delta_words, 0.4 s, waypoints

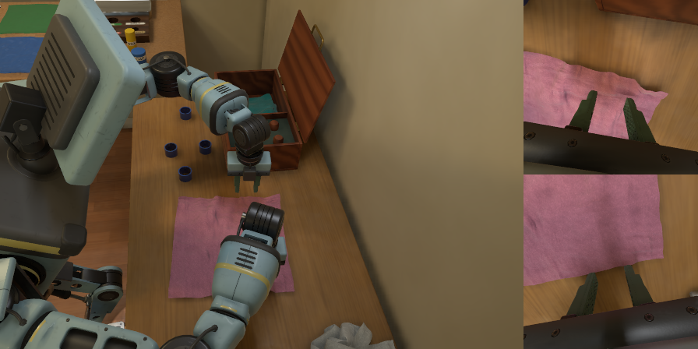R 51 882 474, -1 100 -1, 100 1 9, 40. L 20 877 735, -2 100 0, 100 2 8, 40. Base. Camera 959, 5 74 67, 100 -7 0

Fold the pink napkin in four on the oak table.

R right 69 down 22 away 6 tipaway 0 L right 73 down 18 near 4 tipaway 0 B500500500
